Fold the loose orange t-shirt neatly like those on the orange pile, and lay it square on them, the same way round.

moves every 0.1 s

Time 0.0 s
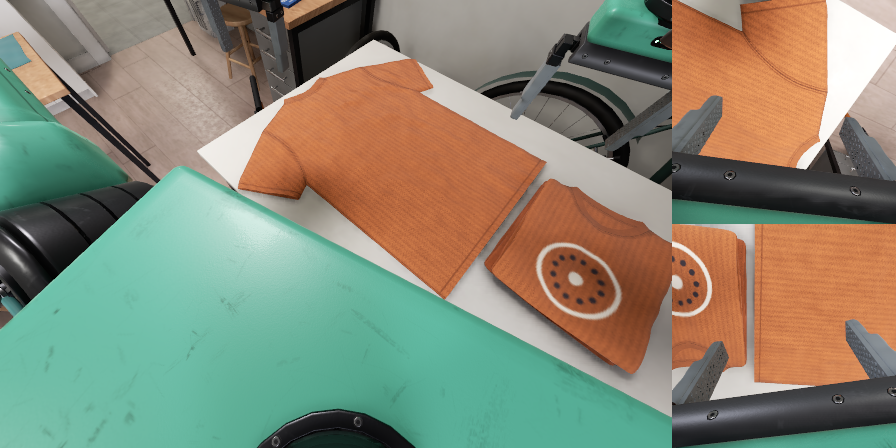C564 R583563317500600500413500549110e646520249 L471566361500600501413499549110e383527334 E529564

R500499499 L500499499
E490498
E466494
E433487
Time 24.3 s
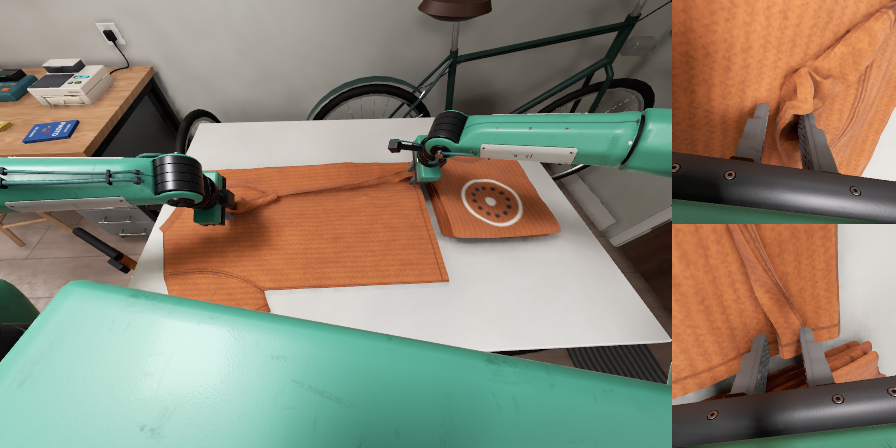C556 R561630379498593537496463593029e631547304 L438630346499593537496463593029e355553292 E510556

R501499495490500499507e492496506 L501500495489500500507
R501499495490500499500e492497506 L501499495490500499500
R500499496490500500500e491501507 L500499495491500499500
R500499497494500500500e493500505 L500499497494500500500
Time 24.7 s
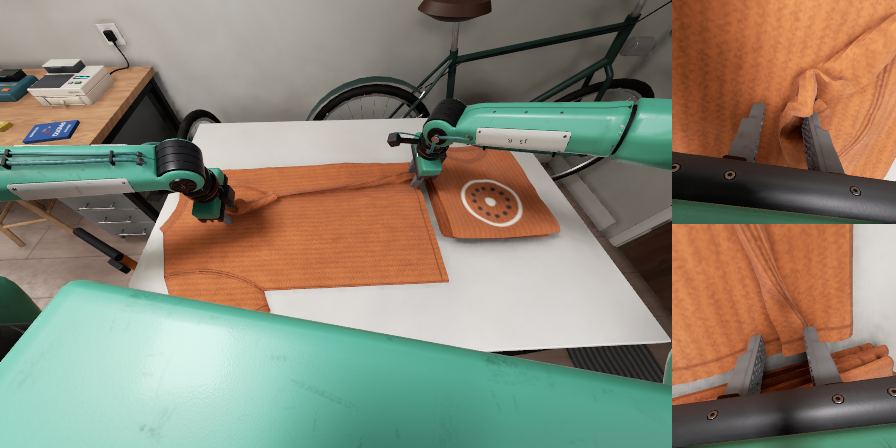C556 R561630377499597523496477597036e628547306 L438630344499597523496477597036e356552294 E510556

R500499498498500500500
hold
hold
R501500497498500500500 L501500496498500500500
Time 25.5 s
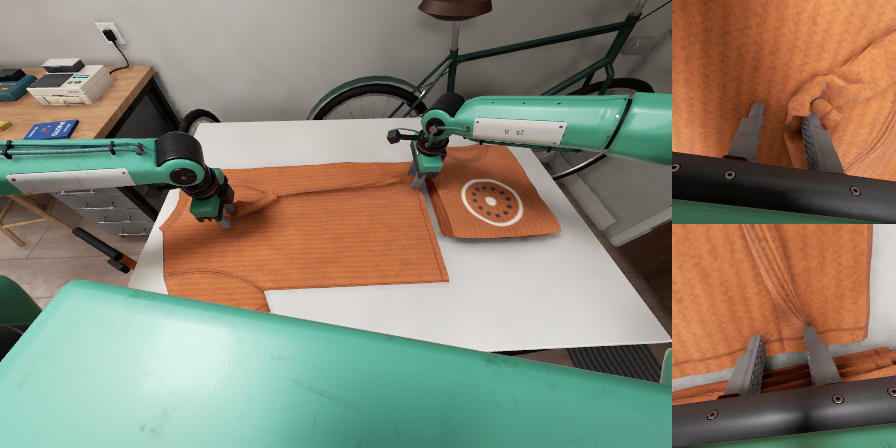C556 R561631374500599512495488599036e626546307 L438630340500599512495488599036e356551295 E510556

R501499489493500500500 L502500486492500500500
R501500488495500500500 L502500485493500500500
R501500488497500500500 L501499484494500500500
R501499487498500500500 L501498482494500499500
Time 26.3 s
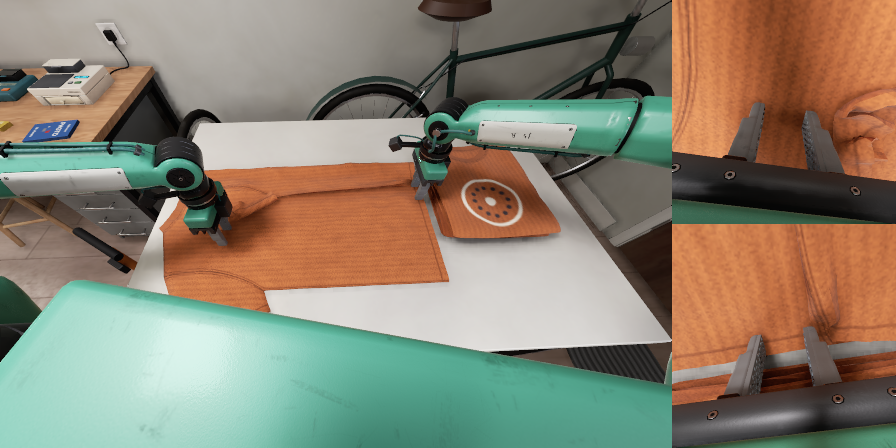C556 R561631363500600501496499600036e629546305 L439630326500600492496508600036e356552294 E510556

R501499481498500500503 L501498482494500500503
R502494480 L501496484493500499500
R502489480500500500504 L501492486493500499500
R501484479 L501488488493500500500
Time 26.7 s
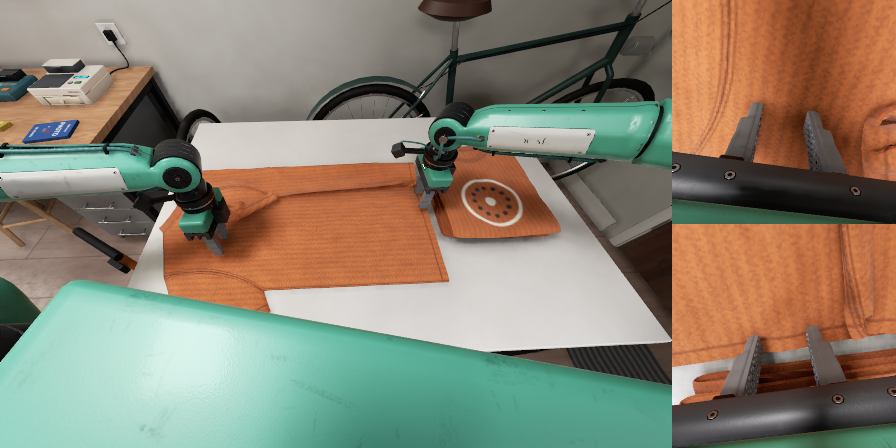C556 R562629355500600500495500600041e633544302 L439629320501598482496518598039e355552293 E510556

R501482479 L502485489493500500504
R501480480 L502483490494500500500e500493501
R502480482500500500503 L501483491494500500500
R501481483 L501484493495500500500
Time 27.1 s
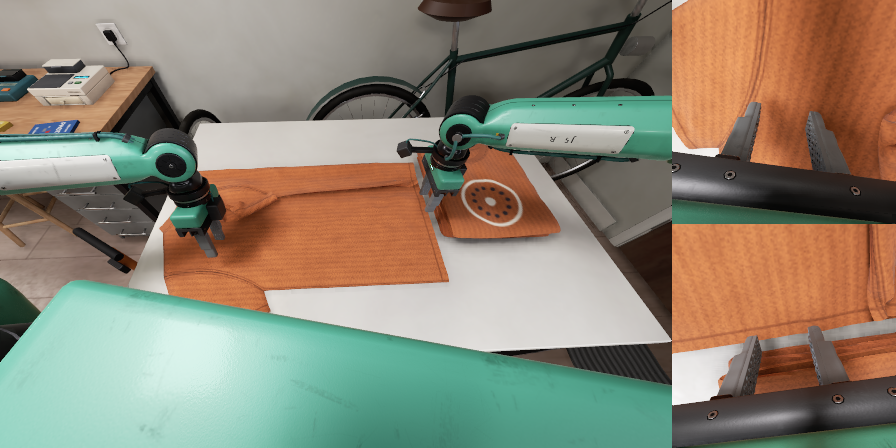C556 R562620347500600501495499600044e637540297 L439622316501596473496527596043e355550293 E510556

R501485485 L501486494496500500500
R501491492
R501497497 L500497498
hold
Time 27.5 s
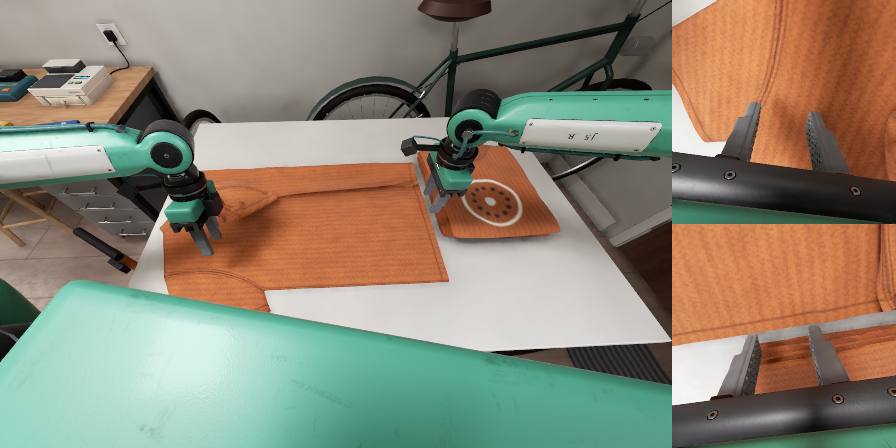C556 R562616344500600500495500600044e638538295 L439619314501595469496531595043e355549292 E510556

hold
hold
hold
L500499508501499500500
R500499499 L499500517503498500494
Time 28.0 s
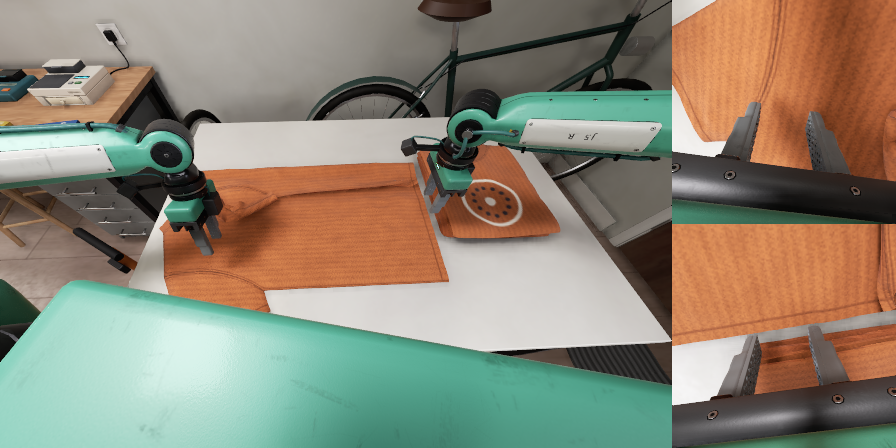C556 R562616344500600500495500600044e638538295 L439619316501595470495530595043e355549293 E510556

L499500523504497501500
L499500525505496501490
L499501527506496501500
L499502528506496501494e506494510
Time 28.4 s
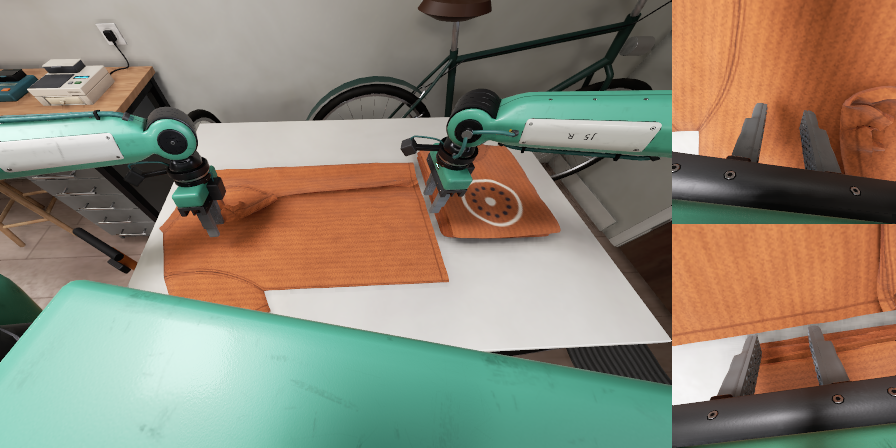C556 R562616344500600500495500600044e638538295 L438619327502597477490523597032e357549295 E510556

L498502529506495501500
L498502530507495501494
L498503530508495501500
L499503530508494501494
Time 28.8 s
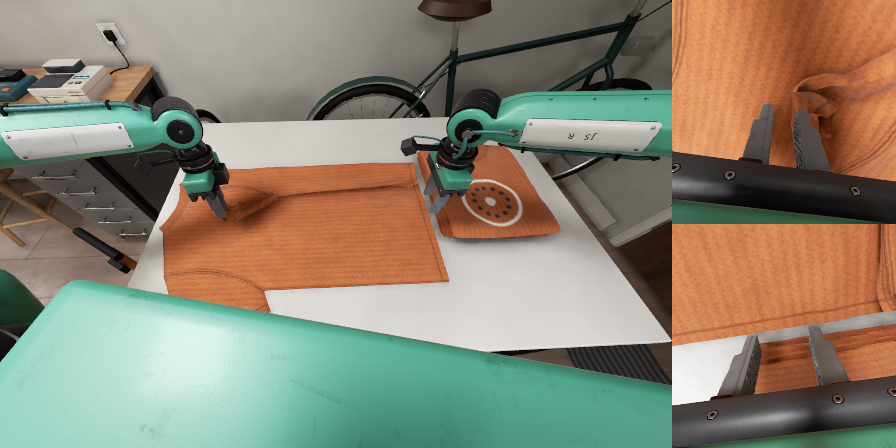C556 R562616343500600500495500600044e638538295 L438621340502599486482514597020e359547299 E510556

L499504528508494501500
L499505527507495502500
L498507525504497501500e509497513
L499509523e510497514
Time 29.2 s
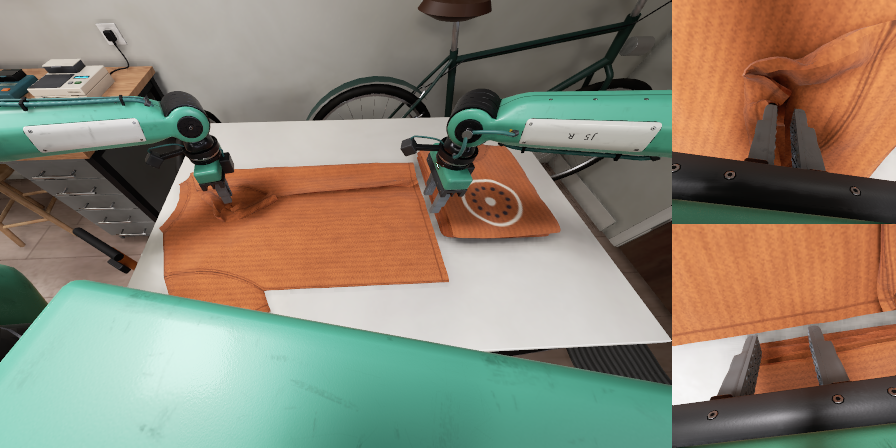C556 R562616343500600500495500600044e638538295 L437624353501600495475505597014e362547303 E510556

Re498498501 L499511518501500500500
L499512512
L499511506
L500510501
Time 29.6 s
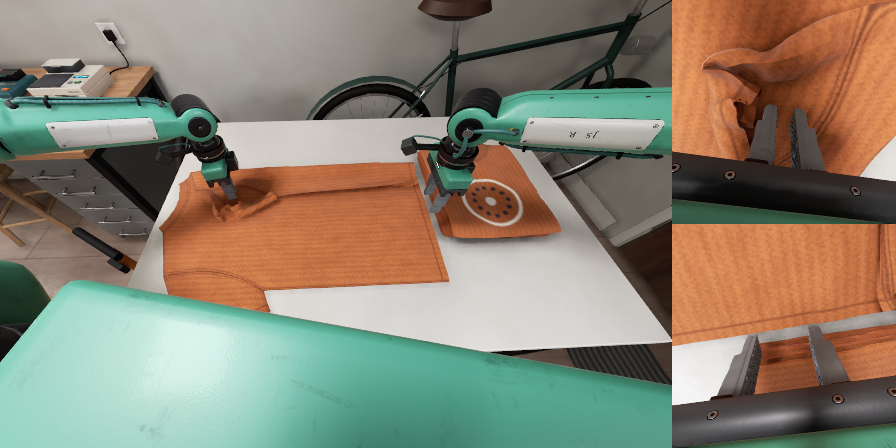C556 R562616343500600500495500600044e638537294 L437629359501600495475505597014e364547307 E510556

L501508499
L501506499
L501505499
L500504499
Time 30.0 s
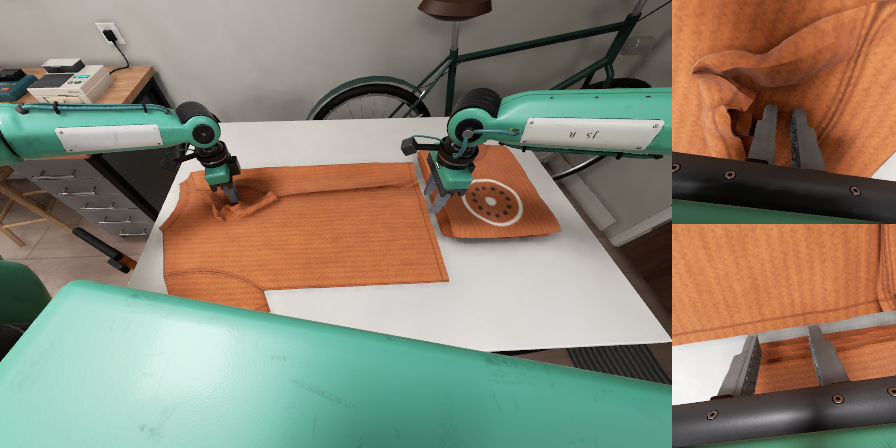C556 R562616343500600500495500600044e638537294 L437632359501600495475505597014e365548308 E510556

L500502499500500500497
hold
hold
hold
hold
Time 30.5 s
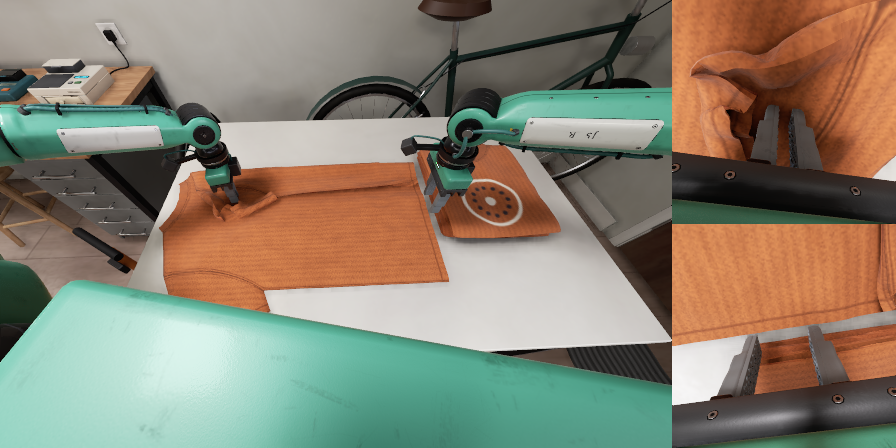C556 R562616344500600500495500600044e638537295 L437633359501600496475505597011e365549308 E510556

L501501496500500500511
L502501494500500500521
L502501493
L501501494500500500510
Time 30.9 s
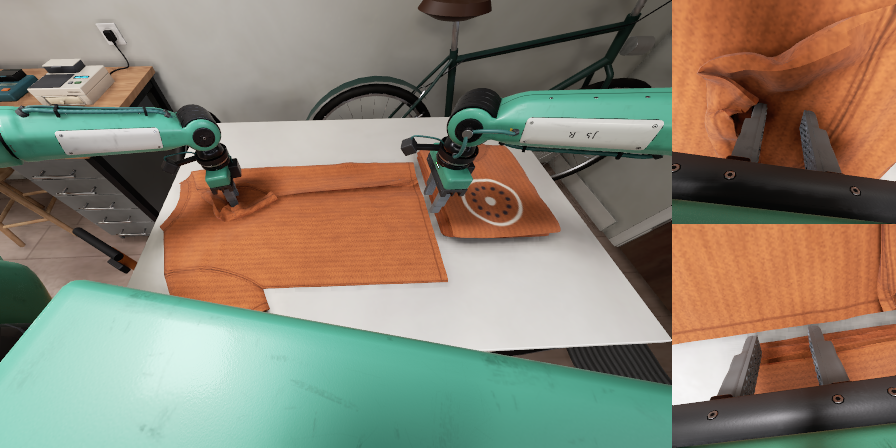C556 R562616344500600500495500600044e638537295 L437633357501600496475504597040e364549307 E510556

L501501493
L501501493500500500510
L502501492
L501501493499500500510
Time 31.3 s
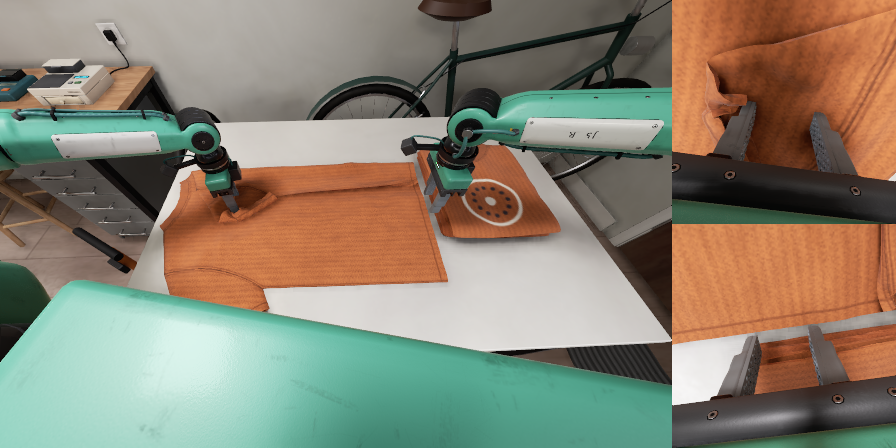C556 R562616344500600500495500600044e638537295 L438633355501600497475504597060e364549306 E510556

L501501493
L501501493499500500510
L502501492
L501501493499500500510
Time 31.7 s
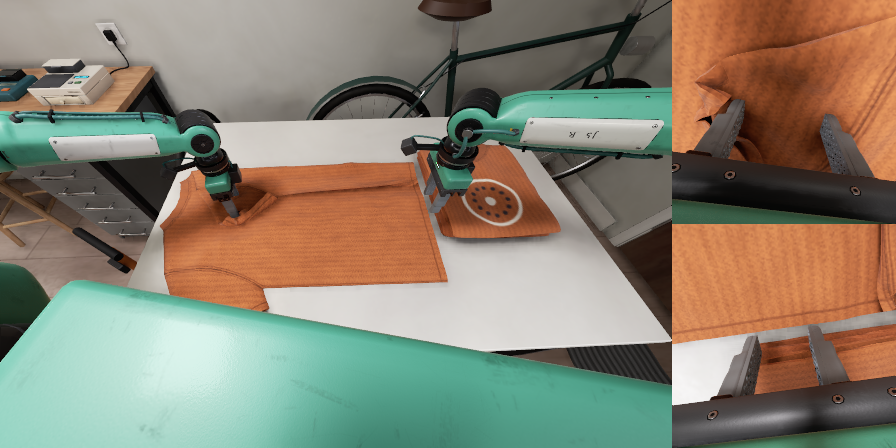C556 R562616344500600500495500600044e638537295 L439632353501600496475504597079e363549306 E510556

L501501493
L501501493499500500510
L502501492
L502501493499500500509
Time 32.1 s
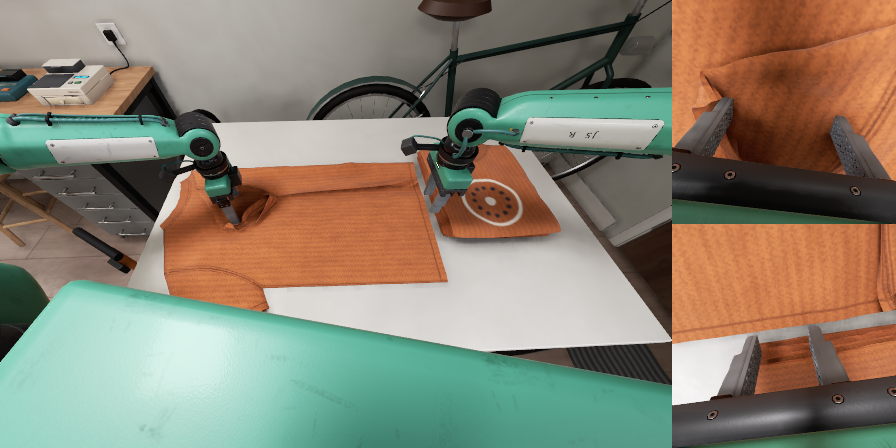C556 R562616344500600500495500600044e638537295 L439632350501600496475504597099e363549305 E510556

L502501492
L502501492499500500510
L502501492e500496501
L501501494e502496502
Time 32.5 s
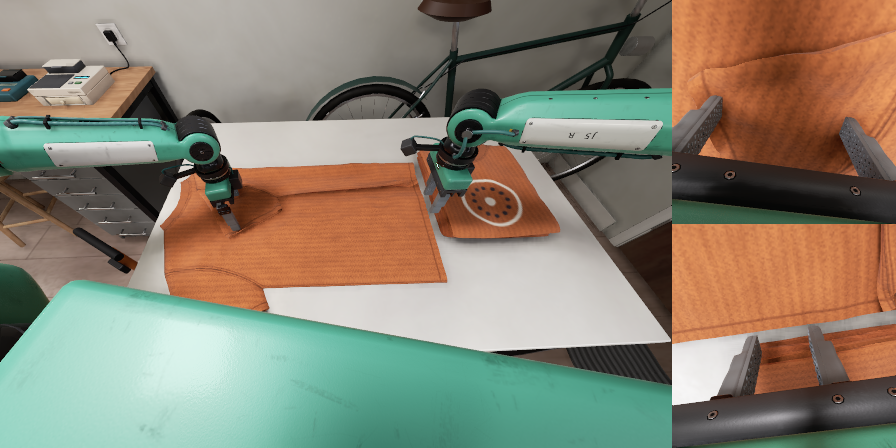C556 R562617344500600500495500600044e638537295 L440633348501600497475503597110e362549304 E510556

L501501495e500499501
hold
hold
hold
L500500497
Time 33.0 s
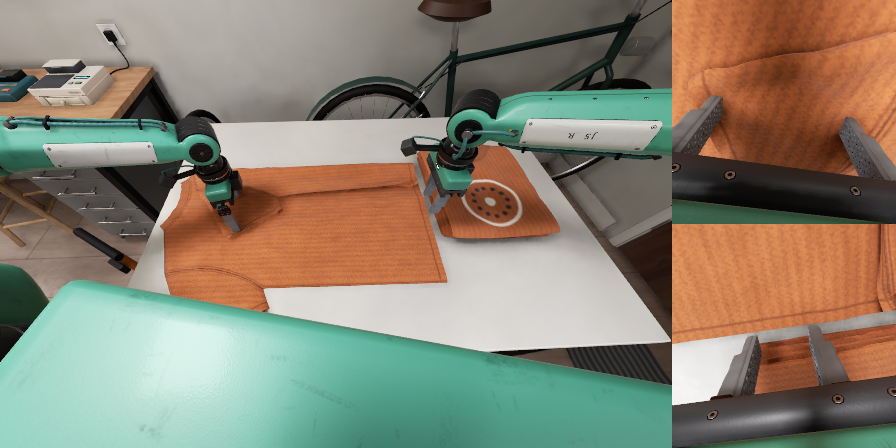C556 R562617344500600500495500600044e638537295 L440633348501600497475503597110e362549304 E510556

R500496499 L500497498
R500489499e499492501 L500490498e501491502
R500481499e500483501 L500482498e501482502
R501475499e500478501 L501475498e501476502
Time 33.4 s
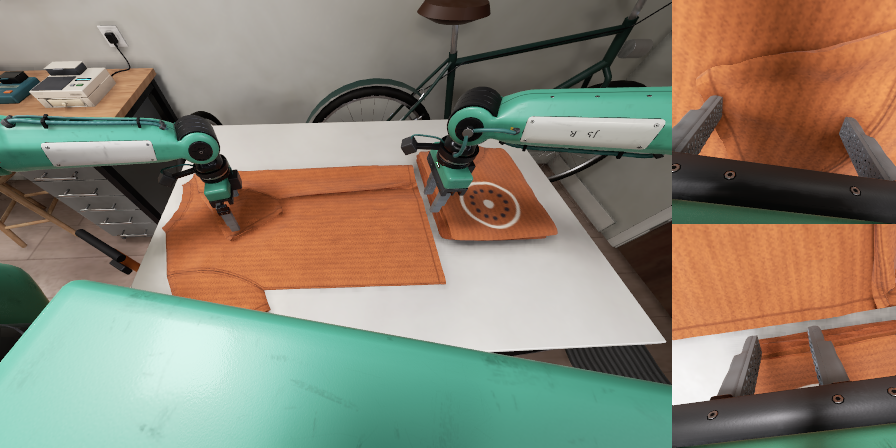C556 R562616343500600500495500600044e638537294 L440632347501600496475504597110e362549304 E510556

R501472498e500476500 L501472498e501476501
R501474499e499477500 L500473499e501477501
R500478499e499480501 L500478499e501479501
R500482499e499483502 L500481499e501481502
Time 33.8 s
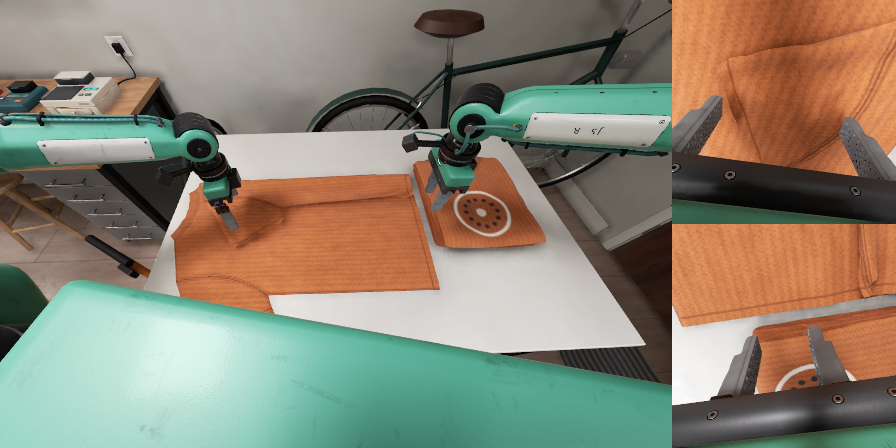C556 R562614343500600500495500600044e638536294 L440631347501600496475505597110e362548304 E510556

R500480499e499481502 L501479499e501479502
R501479499e499480501 L501479499e502478502
R501480499e499482501 L501481499e502481502
R501482499e499484501 L500482499e501483502
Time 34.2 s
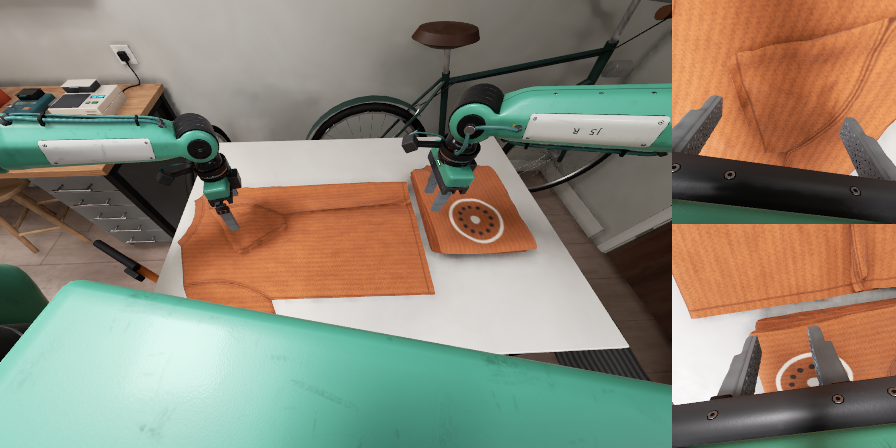C556 R562614343500600500495500600044e638536294 L440631347501600496475505597110e362548304 E510556

R500482499e499484501 L500481500e501483502
R500485499e499485502 L500484499e501484502
R501491498e499488503 L501490499e502486504
R501496499
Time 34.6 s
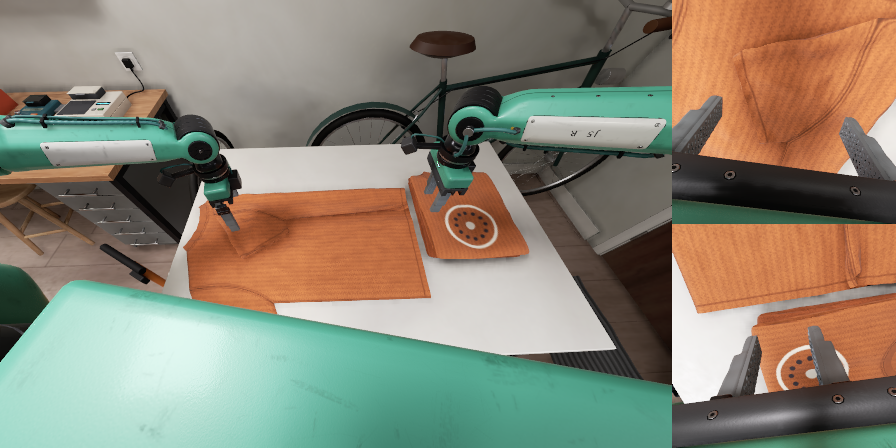C556 R562616343500600500495500600044e638537295 L440633347501600496475504597110e362549304 E510556

hold
hold
L500498499
hold
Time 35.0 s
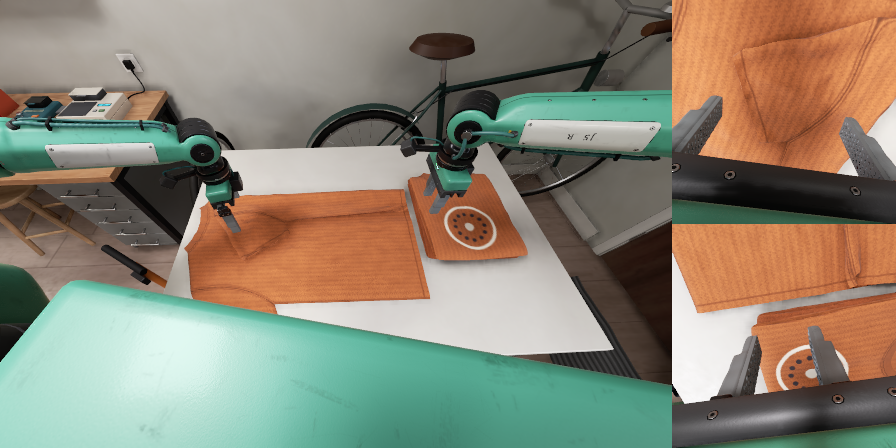C556 R562617343500600500495500600044e638537294 L440633347501600495475505597110e362549304 E510556

B498503503
B491511510
R499499498 B482523520
B473534529
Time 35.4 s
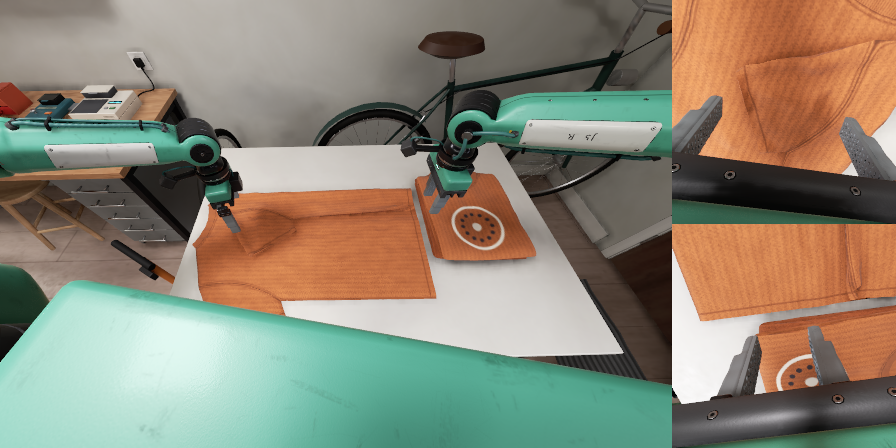C556 R561618343499600500495500600044e636537293 L439633346500600495475505597110e360549303 E510556

B467541537
B464544540
B465543539
B468539535
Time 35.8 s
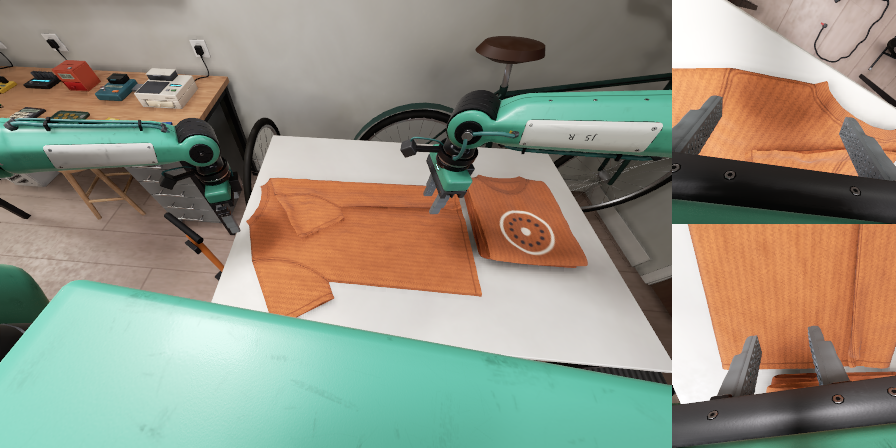C556 R563617343500600500495500600044e639537295 L440633347501600496475505597110e363549304 E510556

B475531528
B484520518
B493508508
hold
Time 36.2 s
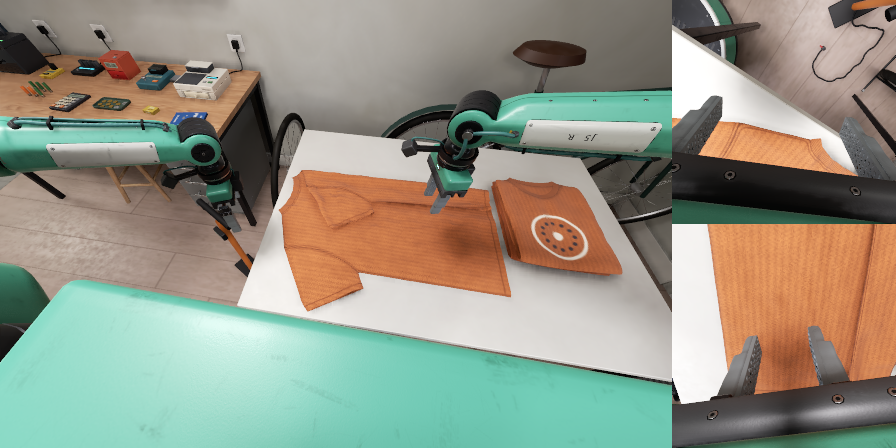C556 R564617344501600500495500600044e641538295 L441633348501600496475505597110e365549306 E510556

hold
hold
R496497497500500500500
hold
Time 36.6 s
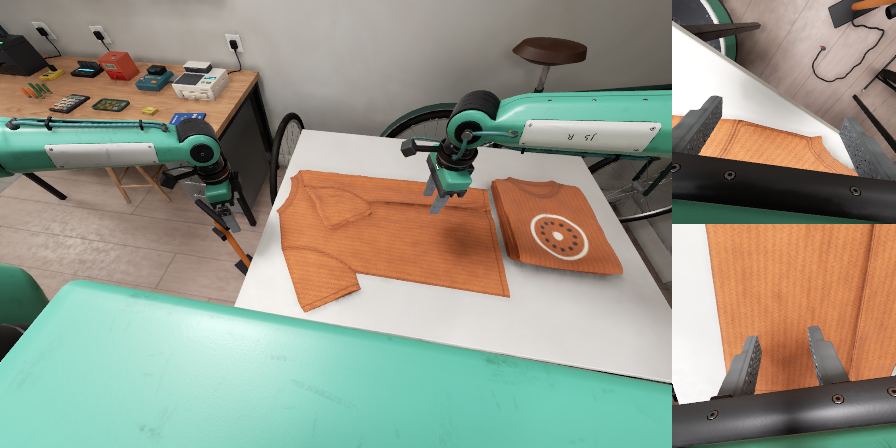C556 R562617343500600500495500600044e638537294 L440633347501600495475505597110e362549304 E510556

hold
hold
hold
hold
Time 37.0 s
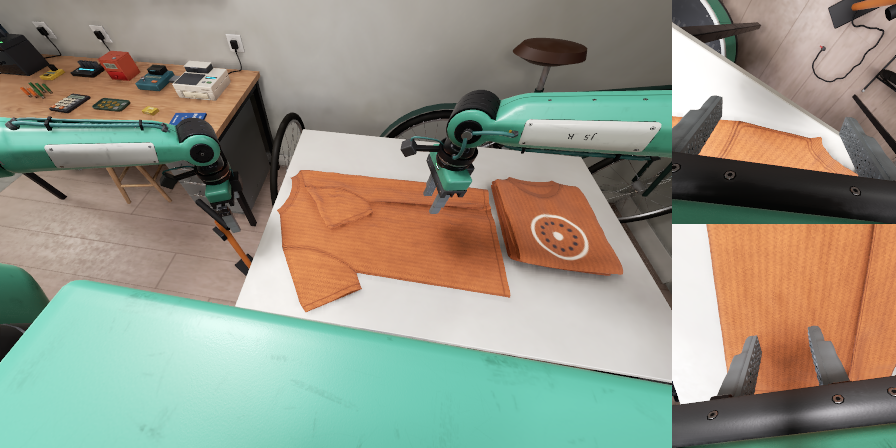C556 R562617343500600500496500600044e638538294 L440633347501600495475505597110e362549304 E510556

E498500
E482500
E457500
E435500
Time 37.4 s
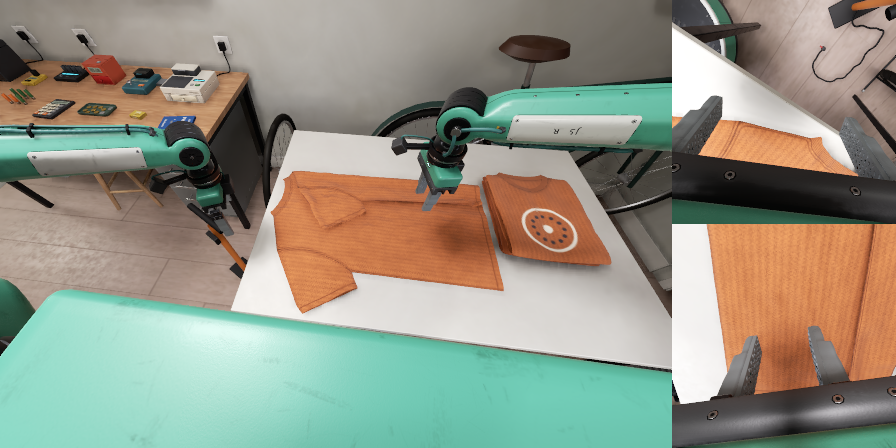C556 R555617347500600500489500599044e634537303 L433633343501600496469505595110e358549295 E506556

E431500
E449500
hold
hold
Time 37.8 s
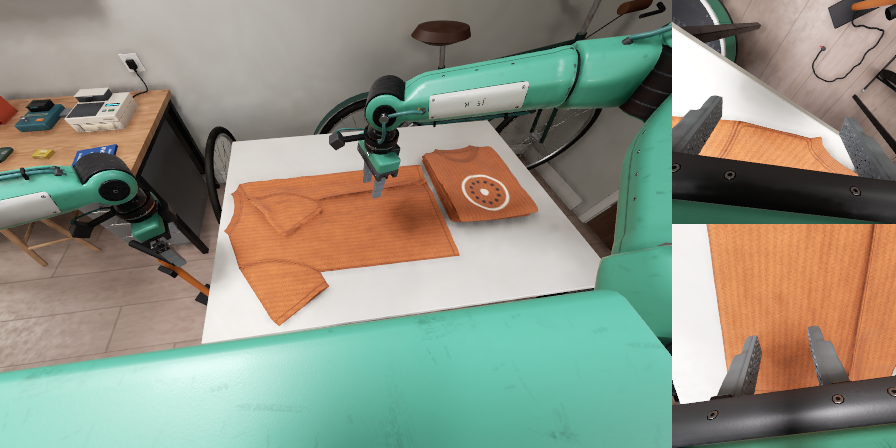C556 R526617355500600500466500594044e613537332 L409633322502600496447505585110e347549258 E492556

hold
hold
hold
hold
R511501496500501500500 L511499495500501500495
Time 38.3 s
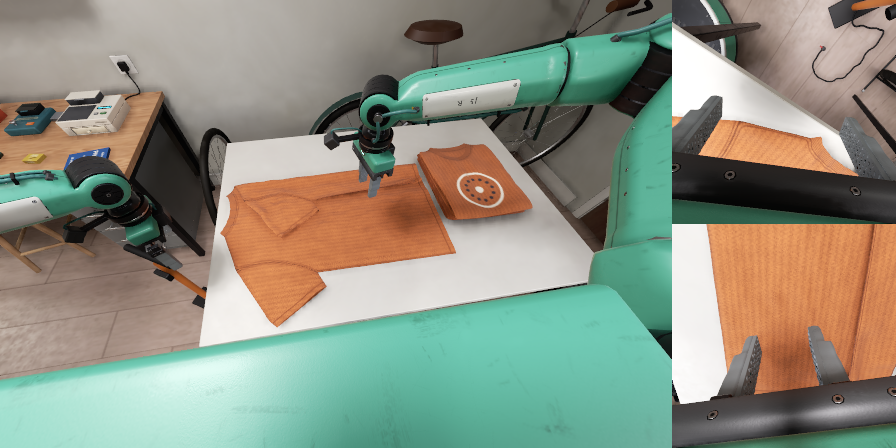C556 R525617355500600500465500594044e612537333 L408633321502600496446505584110e347549256 E491556

R523504494500502500497 L521499491500503500488
R531506492 L528499489501504501500
R533507491500502500500 L531499488501505501492
R534508491500503500500 L533501487501505500500
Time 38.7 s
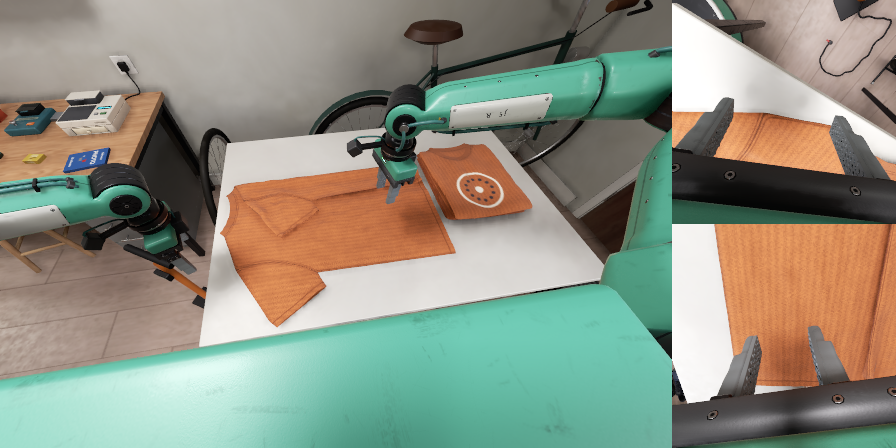C556 R538620352500600500468500595044e623540327 L420633316501600497452503588090e349549261 E491556

R535509491500503500500 L533502486501505500491e509496523
R537510489500503500500 L535502485500506500500
R538511489500503500497e529507475 L536502485500507500490
R538513489500503500500e527507474 L536503484501507500500
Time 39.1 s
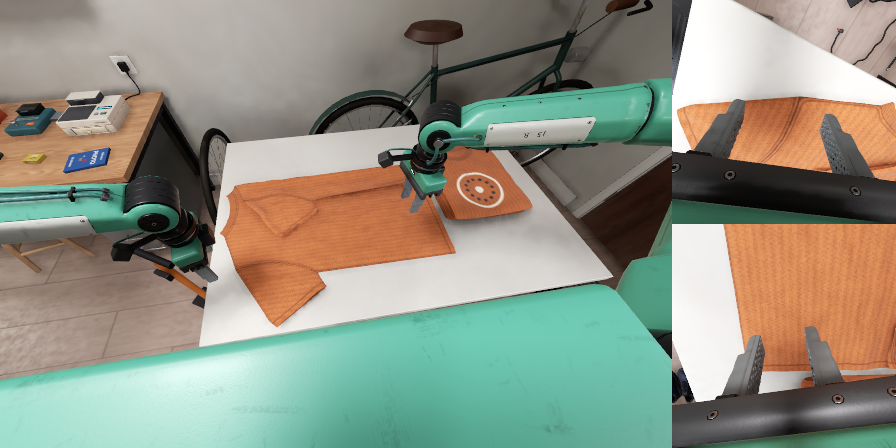C556 R554625348499600500472500596038e636543317 L435635310501600497460503592071e353548272 E491556

R538514489500503500500 L535504484501507500489
R536515489500504499500 L534505484501507500500
R534515490500504499496 L533505484501507500489
R532516490500504500500 L531506483500508500500
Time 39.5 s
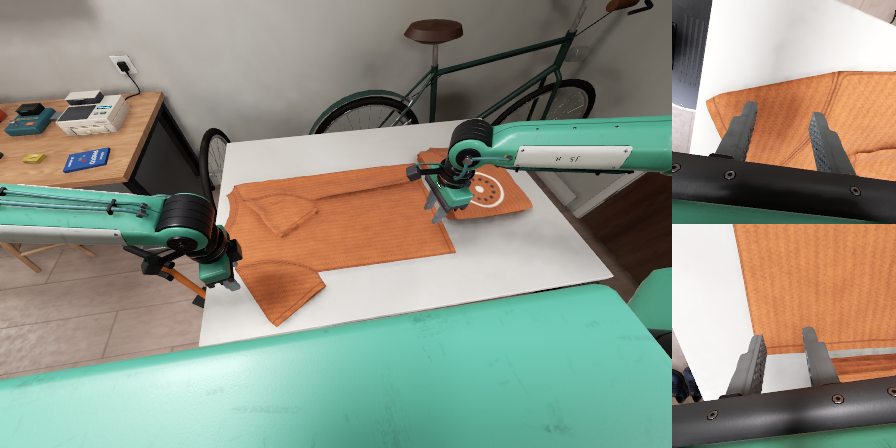C556 R570632344500600500478500597034e647548304 L449637303500600499471501596049e361550286 E491556

R529517490500504500500 L528507484500508500490e523505530
R525517490500504500500 L525508485501507500500e522506527
R523516491500503500500 L522508485501507500493e521507524
R520516491500503500500 L519509485501507500500
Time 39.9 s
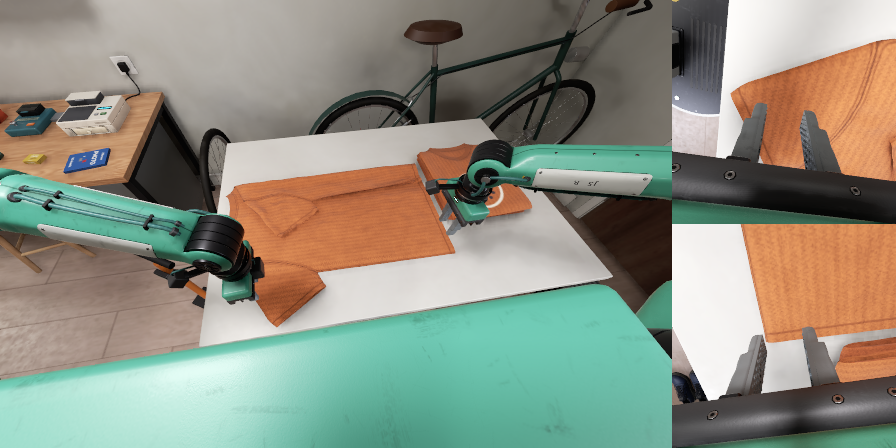C556 R581640340500600500483500599034e654552294 L460641296500600500482500598032e371553298 E491556

R517516492500503499497 L517509487501505500500
R513514493 L514510488
R511515494 L512513489500501500500
R509514495 L509515490
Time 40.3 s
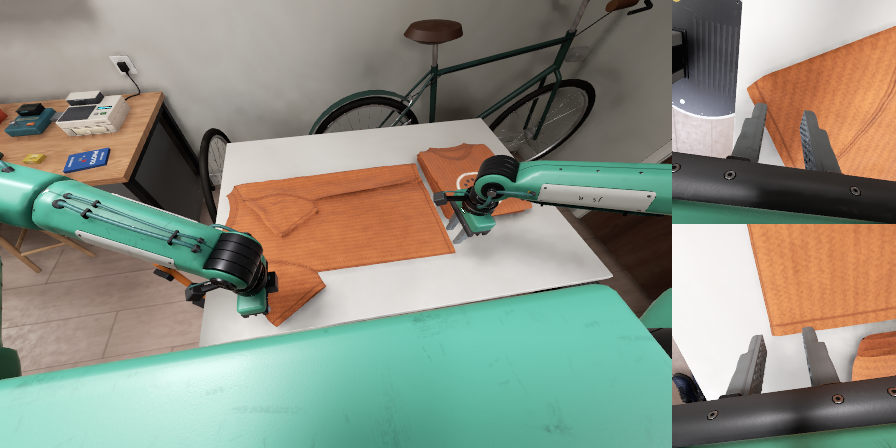C556 R587647338500600500485500599034e657555289 L466646291499600500485500599032e379559305 E491556

R508513495 L508515492
R506512495 L506514493
R504510496 L504512493
L502507495
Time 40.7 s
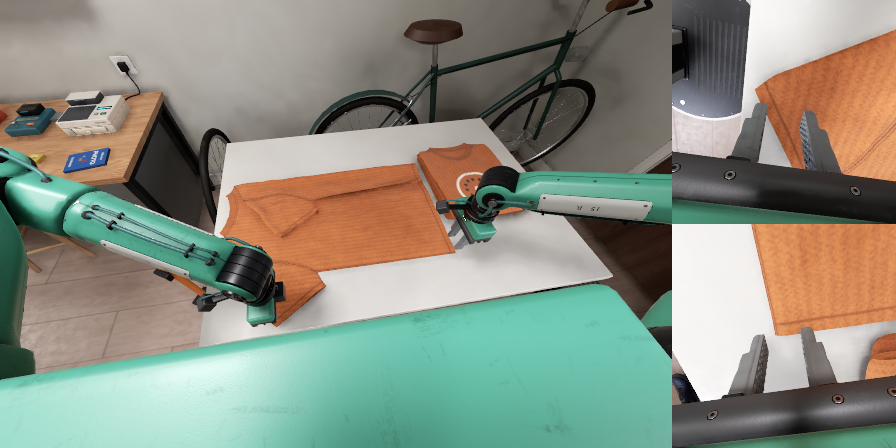C556 R589652336500600500485500599031e657557287 L469652289500600500485500599032e383565308 E491556

R500501499
R499499499
hold
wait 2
R498499500 L498500499
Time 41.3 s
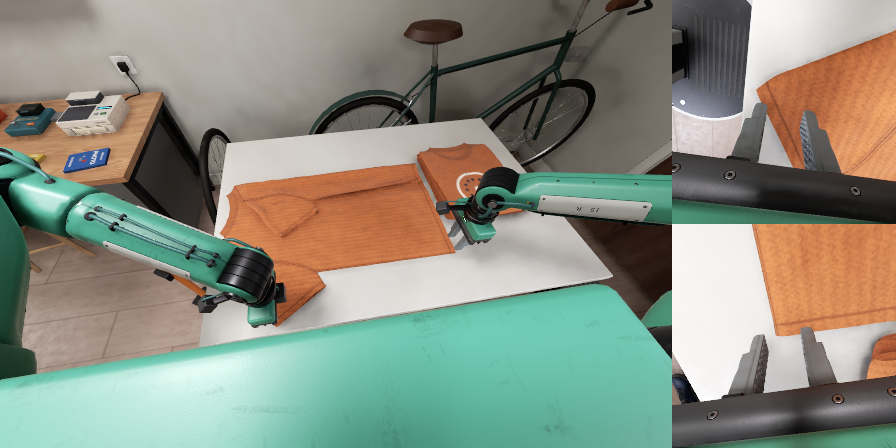C556 R589652336500600500485500599031e657557287 L469652289500600500485500599032e383566308 E491556

L497500499
R498498499
hold
R499499499
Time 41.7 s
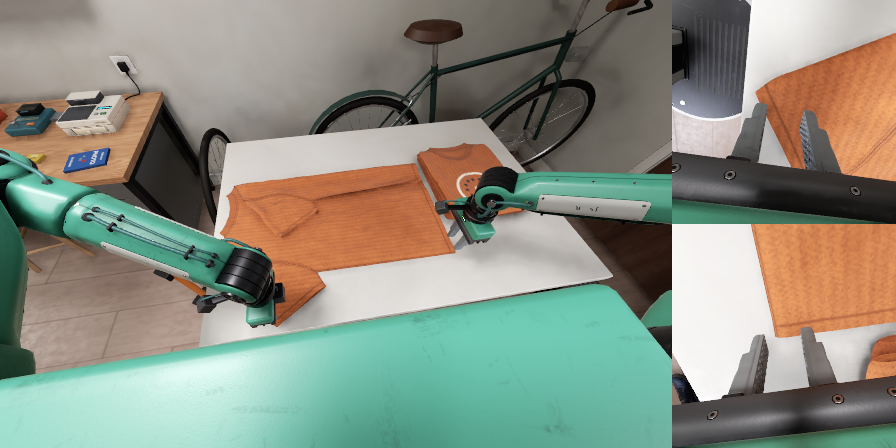C556 R589652337500600500485500599031e657557288 L468652289500600500485500599032e383566308 E491556

hold
R500502500 L500502498
R500506501 L500507497
R501510502 L500511497
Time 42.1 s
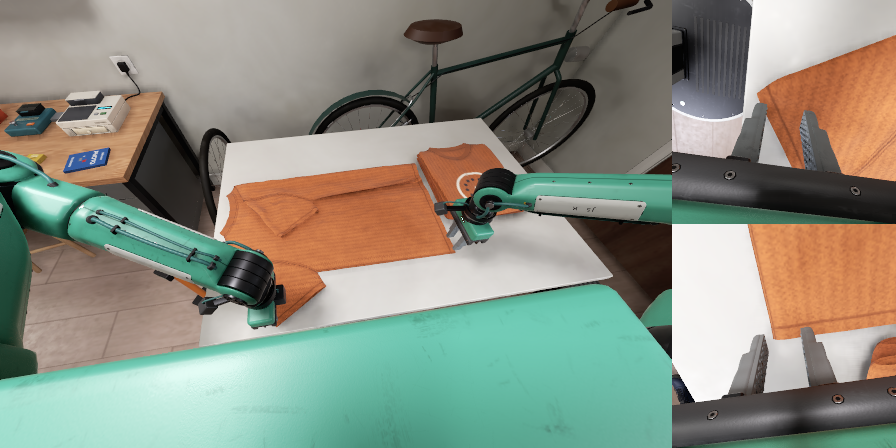C556 R589654337500600500485500599031e657557288 L468654288500600500485500599032e383567308 E491556

R501513502 L501513498
R500514502 L501515497
R500513501 L500514497
R500511500 L500512497
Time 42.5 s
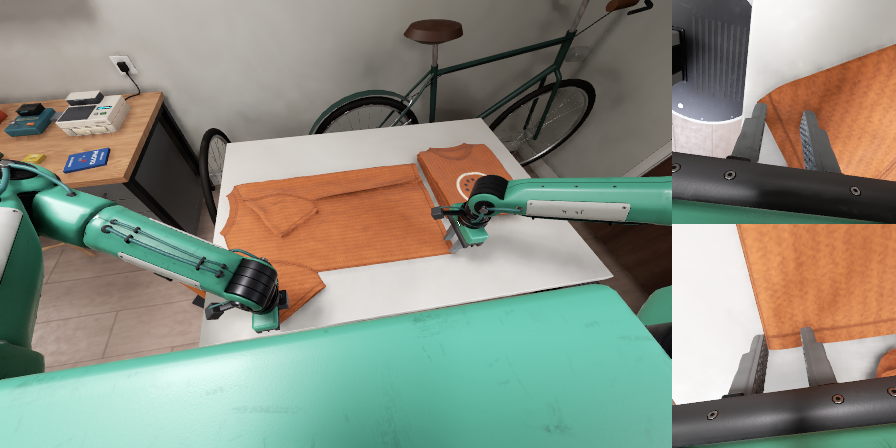C556 R590660338500600500485500599031e655559291 L469660287500600500485500599032e384572308 E491556

R500509500e499506502 L500510499
R500507499e499509501 L499509499
R499506499e499506502 L499507499
R499504499e499504502 L499504499
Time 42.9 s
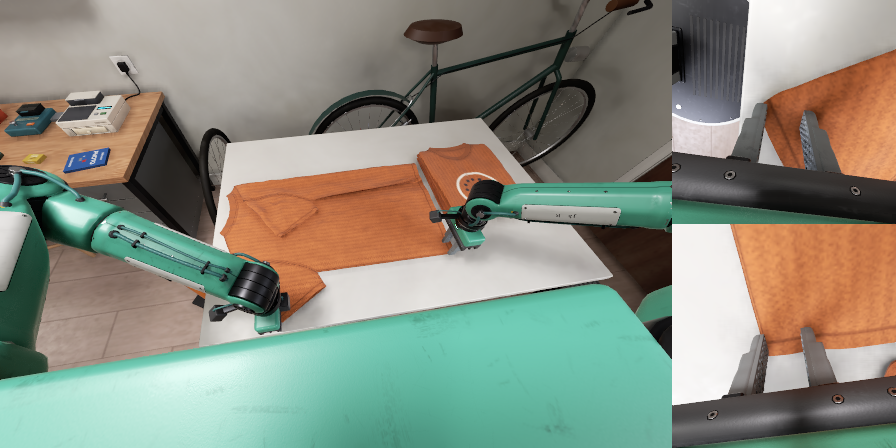C556 R590664339500600500485500599031e655561292 L469664287500600500485500599032e384575308 E491556

R499502499 L499504499
R499502499 L499504499
hold
hold
R499502500 L499504501
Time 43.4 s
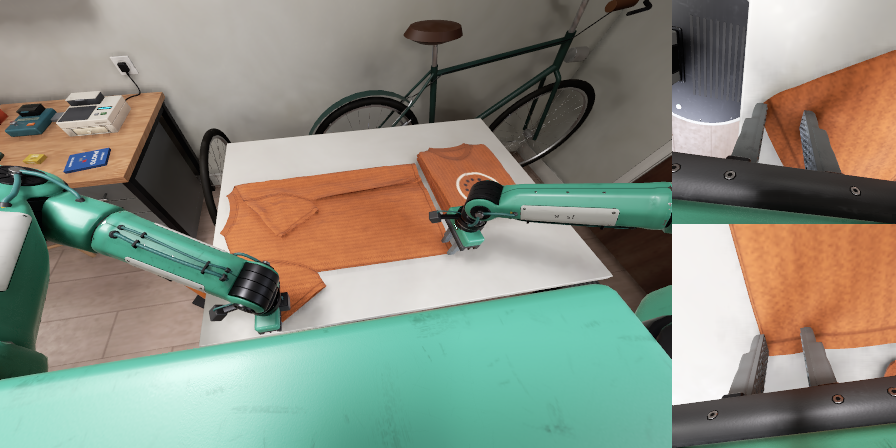C556 R590664339501600500485500599031e655562292 L469664288500600500485500599032e384575308 E491556

R499502502500500500490 L498503502500500500490
R499502503500500500490 L498503504500500500490
R499502503499500500490 L498503504500500501490
R499502502 L498503504501500501493
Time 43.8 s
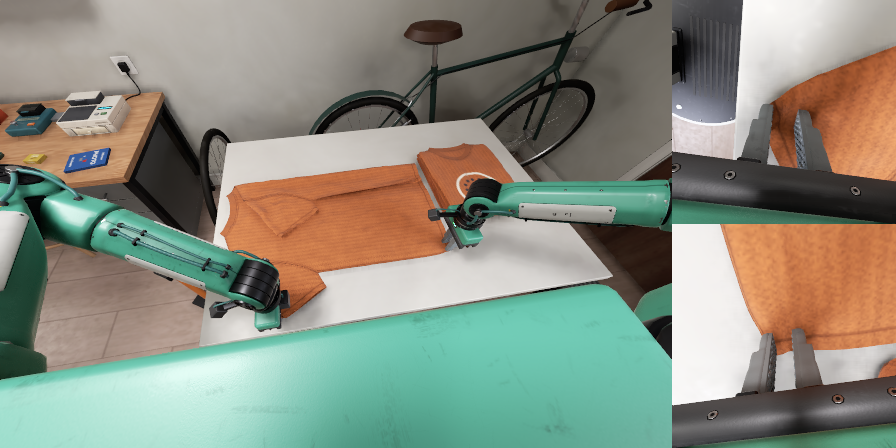C556 R589664341500600500485500599016e654562294 L469664289500600500485500599016e384574308 E491556

R500502502500500500494 L498503504501500500490e501497501
R500502503 L498503504
R500502502499500500495 L498503504500499500494
R499502502499500500495 L499503503500499501494
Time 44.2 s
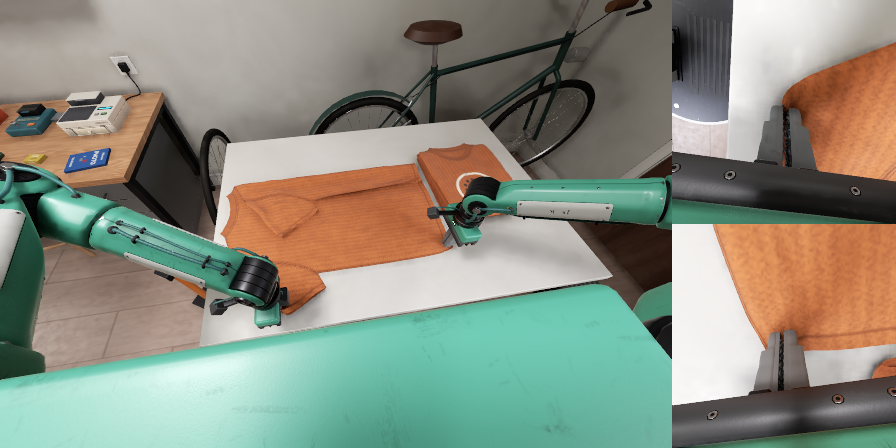C556 R589664342500600500485500599001e654562295 L469664291500600500485500599004e384573308 E491556

L499503502
R500502500
hold
hold
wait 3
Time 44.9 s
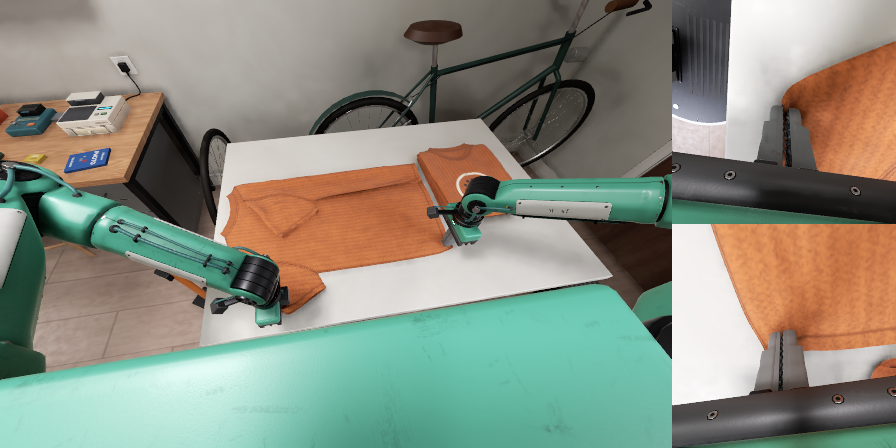C556 R589664342500600500485500599001e654562295 L469664291500600500485500599004e384573309 E491556

R500498499500500500509
R500493498500500500519
R499491498
R499491498500500500510
